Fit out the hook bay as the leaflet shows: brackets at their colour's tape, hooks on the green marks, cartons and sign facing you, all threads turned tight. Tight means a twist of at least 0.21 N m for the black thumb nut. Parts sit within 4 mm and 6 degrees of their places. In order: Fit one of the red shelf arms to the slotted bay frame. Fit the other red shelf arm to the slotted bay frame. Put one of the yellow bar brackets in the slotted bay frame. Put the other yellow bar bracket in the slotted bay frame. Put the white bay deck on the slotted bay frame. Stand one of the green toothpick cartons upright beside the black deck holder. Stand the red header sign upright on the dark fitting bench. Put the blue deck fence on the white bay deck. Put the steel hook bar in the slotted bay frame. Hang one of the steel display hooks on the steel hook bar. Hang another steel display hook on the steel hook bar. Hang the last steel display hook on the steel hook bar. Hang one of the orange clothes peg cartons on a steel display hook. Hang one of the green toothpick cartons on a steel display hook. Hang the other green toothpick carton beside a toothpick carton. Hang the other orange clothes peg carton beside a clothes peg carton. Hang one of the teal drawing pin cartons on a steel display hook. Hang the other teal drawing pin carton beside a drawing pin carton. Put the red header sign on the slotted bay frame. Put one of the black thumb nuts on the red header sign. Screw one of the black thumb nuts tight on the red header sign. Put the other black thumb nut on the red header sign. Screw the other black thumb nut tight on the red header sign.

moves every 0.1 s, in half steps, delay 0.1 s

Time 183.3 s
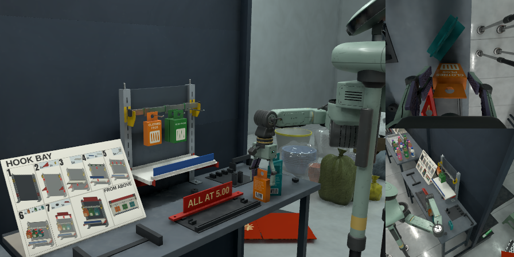C511 R571626615500600500563500422078e651568658

hold
hold
hold
R500500500500500500483
hold
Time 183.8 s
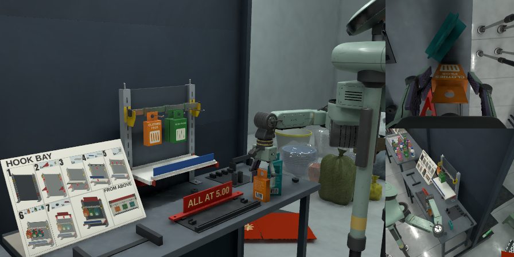C511 R571627615500600500563500422078e651569658

hold
hold
hold
hold
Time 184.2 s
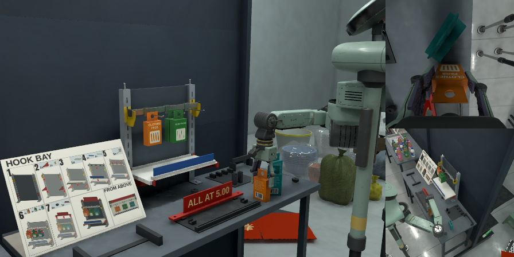C511 R571627615500600500563500422065e651569658

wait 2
R496470499500504500500e494490503
R490438497500510500500e486472504
R473418494500520500500e460456505
R452414488500530500500
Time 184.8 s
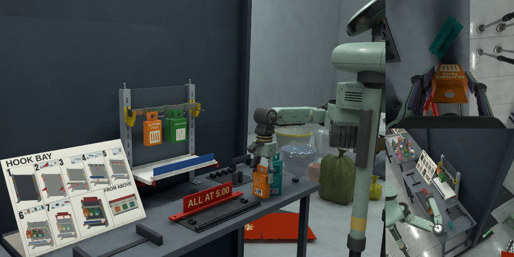C511 R570621615500600500560500420065e650567658

R433422481500536498500
R416432477500540500500
R410446474500542500500
R406454474500544502500
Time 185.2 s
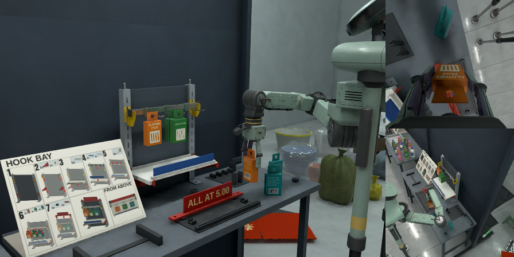C511 R557604611501600500538500408065e633554659

R402458473500546502500
R400458473500548502500
R402458473500548502500
R404456476500548502500
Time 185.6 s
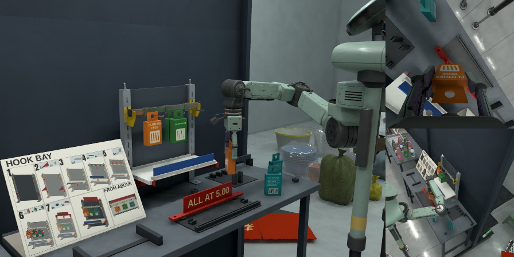C511 R536594605501600500505500400065e611544654

R406454476500548502500
R406450476500548502500
R408448478502546502500
R406448478502544502500
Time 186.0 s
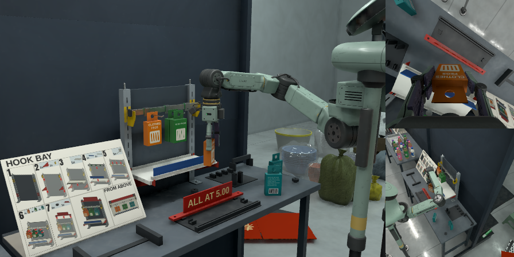C511 R518586600501600499473500404065e593535644

R406452476500542502500
R406454476500540502500
R406456478502536502500
R411460482502530502500
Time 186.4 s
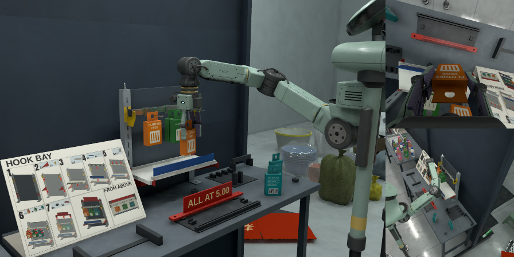C511 R495573595501600499441500420065e576530630

R430470487502522502500
R451482494500514502500
R476492499
hold
